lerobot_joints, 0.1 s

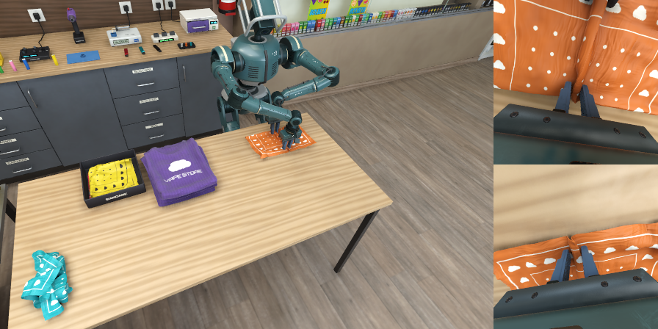R joints 89 9 -108 77 -82 74 66, 463 -1 15, -10 -1 -100, 1 -100 1, 22. L joints 91 12 -112 116 74 -71 107, 325 0 15, 11 -1 -99, 0 -100 1, 18. Torso joints 353. Base. Camera 1435 -766 1102, -61 33 -72, 42 90 6
{"right_j1.pos": 88.6, "right_j2.pos": 8.7, "right_j3.pos": -108.1, "right_j4.pos": 77.1, "right_j5.pos": -81.9, "right_j6.pos": 74.4, "right_j7.pos": 66.2, "right_grip.pos": 20, "left_j1.pos": 91.1, "left_j2.pos": 12.4, "left_j3.pos": -112.0, "left_j4.pos": 116.2, "left_j5.pos": 74.5, "left_j6.pos": -71.4, "left_j7.pos": 107.2, "left_grip.pos": 17, "t1.pos": 353.2, "forward.pos": 0.0, "left.pos": 0.0, "turn_left.pos": 0.0}

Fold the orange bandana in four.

{"right_j1.pos": 88.2, "right_j2.pos": 8.3, "right_j3.pos": -108.3, "right_j4.pos": 76.3, "right_j5.pos": -81.8, "right_j6.pos": 74.6, "right_j7.pos": 66.2, "right_grip.pos": 19, "left_j1.pos": 90.8, "left_j2.pos": 12.3, "left_j3.pos": -112.2, "left_j4.pos": 116.0, "left_j5.pos": 74.3, "left_j6.pos": -71.3, "left_j7.pos": 107.1, "left_grip.pos": 16, "t1.pos": 352.6, "forward.pos": 0.0, "left.pos": -0.1, "turn_left.pos": 0.0}
